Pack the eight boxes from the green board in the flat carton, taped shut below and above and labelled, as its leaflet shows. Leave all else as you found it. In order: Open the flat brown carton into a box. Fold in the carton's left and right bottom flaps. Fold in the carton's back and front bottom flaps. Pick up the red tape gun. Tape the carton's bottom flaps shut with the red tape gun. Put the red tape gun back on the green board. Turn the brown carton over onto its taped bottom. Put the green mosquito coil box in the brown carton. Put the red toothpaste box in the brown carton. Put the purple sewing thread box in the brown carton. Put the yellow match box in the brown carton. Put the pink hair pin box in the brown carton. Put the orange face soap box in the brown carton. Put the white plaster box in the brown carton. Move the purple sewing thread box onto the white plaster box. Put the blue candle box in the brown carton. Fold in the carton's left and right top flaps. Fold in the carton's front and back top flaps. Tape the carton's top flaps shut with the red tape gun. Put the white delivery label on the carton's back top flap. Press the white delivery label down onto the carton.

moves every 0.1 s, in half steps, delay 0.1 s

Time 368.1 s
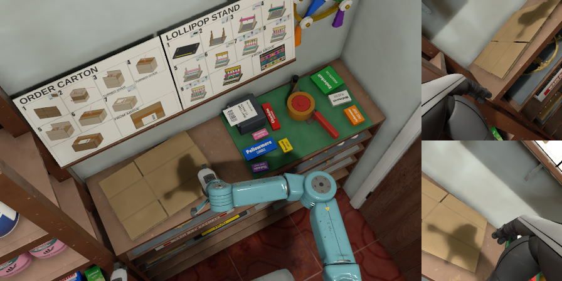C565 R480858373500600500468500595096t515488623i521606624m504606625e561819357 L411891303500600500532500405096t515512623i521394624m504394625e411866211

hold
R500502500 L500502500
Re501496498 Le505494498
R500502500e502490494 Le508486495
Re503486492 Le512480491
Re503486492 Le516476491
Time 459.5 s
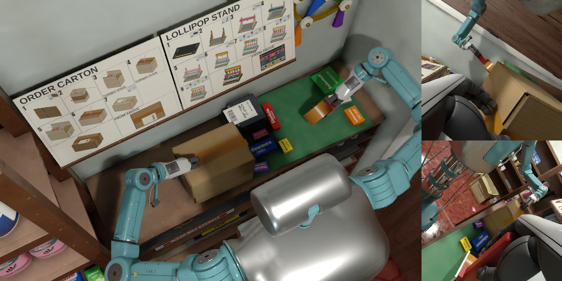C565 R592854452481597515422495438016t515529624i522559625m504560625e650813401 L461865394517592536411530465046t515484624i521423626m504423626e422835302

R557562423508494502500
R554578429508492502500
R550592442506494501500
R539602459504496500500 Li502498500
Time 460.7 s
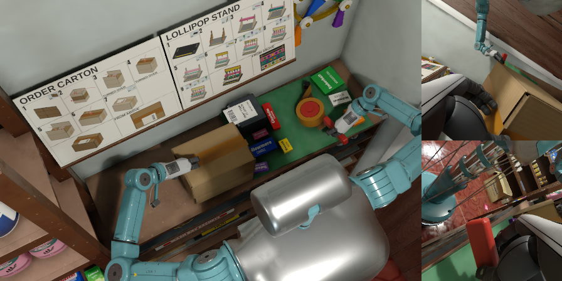C565 R597897446479595523427501431016t516529624i520561626m504559624e652819396 L462865394517592536411530465046t515484624i521423625m504423626e422836302

R472538537e451540531
R485534521t502536484i500471485m500490496
R494522508
hold
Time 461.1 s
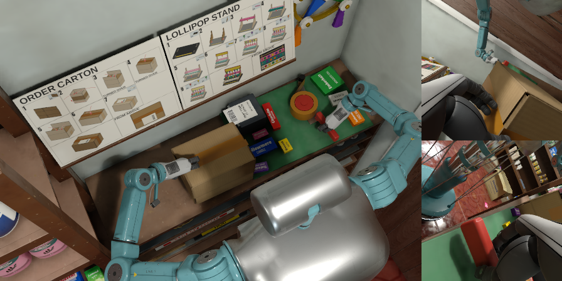C565 R592904452478595523427500431015t518529624i520560626m504557624e642829402 L462865394517592536411530465046t515484624i521423626m504423626e422836302

Rt501537484m501492497
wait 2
R499498502500500500500t500537483m500493497
hold
Li500498500
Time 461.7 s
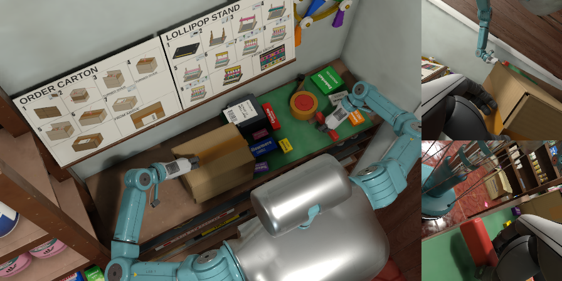C565 R592904452478595523427500432015t518528624i520560625m505557624e642829402 L462865394517592536411530465046t515484624i521423626m504423626e422836302

hold
R499504502t499533487i500474487m500494498 Lt500501500i500497500m500499499
Rt499516495i500488495m500497499 L501504503t500502500i501496501m500498500
R499502502t500499500i499500500m500501500 L503492504i501495501m500498500
R499478502498498499500i500501500 L496488500500500500500
R499448502t500499500i500502500m500502500 L481490493503502495500t500499500i500501500m500501500
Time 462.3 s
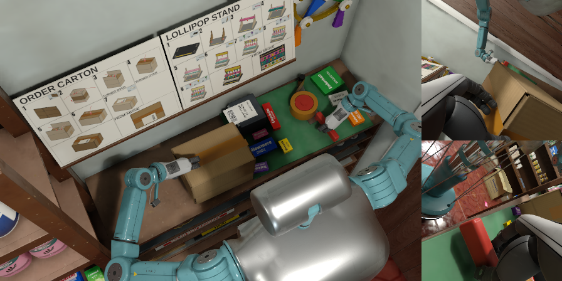C565 R592905452478595523427500432017t518527624i520561625m505558624e642829402 L462864394516592535411529465050t515485624i522419626m504421625e422835302

R496434498496500500500t499499500i500502500m500502500 L463500481508504488500t500495500i499508500m500505500
R485438495493502501500 L449510472511506483500i499512499
R449458485482506504500t499496500i500507500m500507501 L445516472510506480500t500496500i500506499m500505500
R406484472470510511500t498498500i501506500m500508501 L451518477510506480500t500496500i500506500m500505500
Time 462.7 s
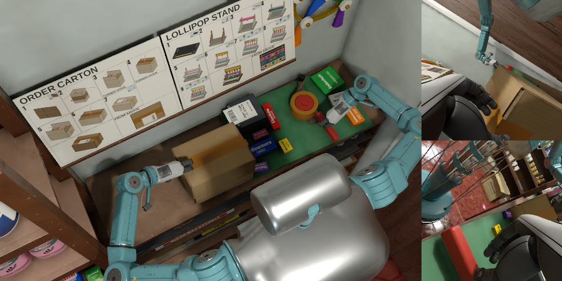C565 R590893452478595521427498432021t518526624i519563626m505560624e645824402 L456864391525589539412537469042t515482624i521425626m504425625e422836297

R380496463460512518500m499507501 L462528487509506482500i500503500m500505500
R372496460457512518500i501502500e442542522 L473538495508506484500t500497500
R373494458456512520500t499501500e439542518 L480552503506506483500t500499500m500501500
R373496458457514523500m500501500e436548510 L484564510507506481500t500494499i500505499m500502499
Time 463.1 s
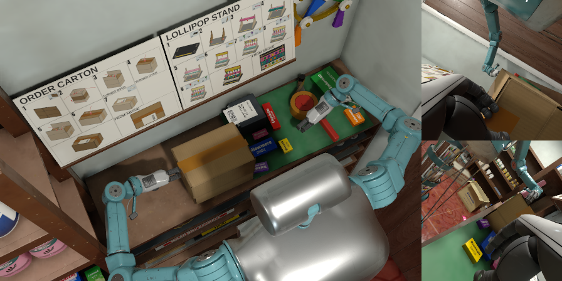C565 R567890444469595497423474441030t516523624i520569626m504568625e635831406 L448869387538582543417551477033t515478624i521431625m504430625e425840296

R372500455460514527500e434552502 L487570512507504481500t500498500i501500500m500501500
R374502456461514527500e433554495 L490568511506504483500t500496500i500502500m500502500
R379500456465512525500e433552491 L495560509505504487500t500501501i500497501m500499501
R383498456470510523500e436548485 L503552511505504491500m500499500
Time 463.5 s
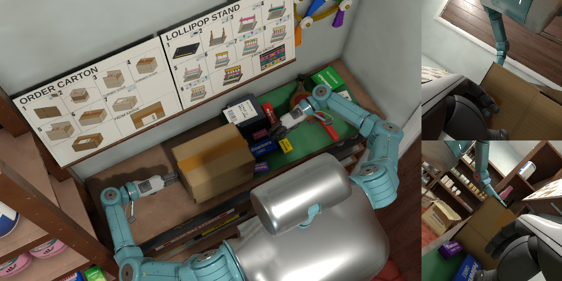C565 R539889434452584473426445461030t516524624i521569626m504569625e621842407 L445883389551573546425564483028t515475624i521432625m504432625e431846306

R414510465480508517500 L504544509
R455528479489504508500 L503534504
R482528491496502503500 L500522500
R495516497
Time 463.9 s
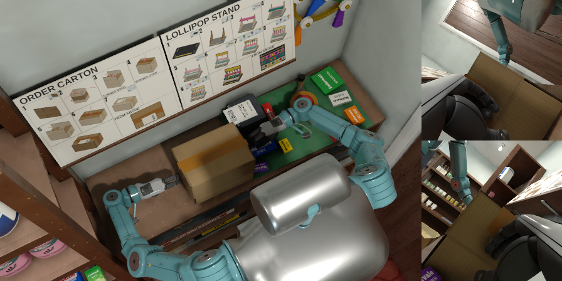C565 R521891426441572463431432475030t516524624i521569626m504569625e609850404 L446892391555569547427567486030t515476625i521431626m504431625e435849314

L500502500
hold
hold
R494500495 L510500503
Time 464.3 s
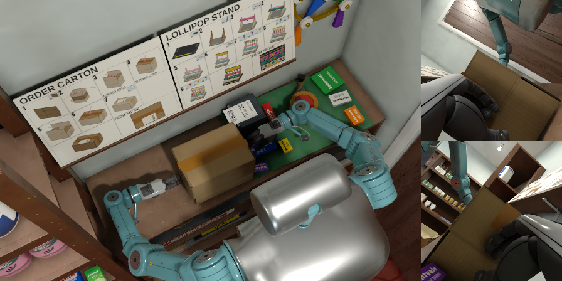C565 R520893426441572463432431476030t516524624i521569626m504569625e608851404 L446893391555570547427567486030t515476625i521430626m504431625e435849315

R488500489 L520500506
R485500490 L519500507
R488498494 L514500507
R489496495 L511496505
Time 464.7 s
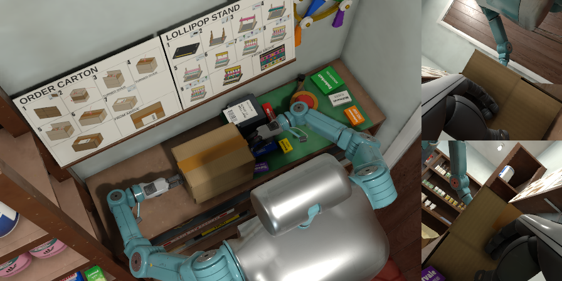C565 R518893424441572464431431476029t516524624i521569626m504568625e607851403 L449893392554570547427567485030t515476625i521430626m504432625e436850314

R491492495497500501500m500504501 L509492505496500498500
R493482496489500499500m500506502 L505482503492500494500m500493502
R491468495479500496500i501501500m499508502 L502470501484502487500m500491503
R490462493466500492500m499509503 L500464500472502479500m500490503
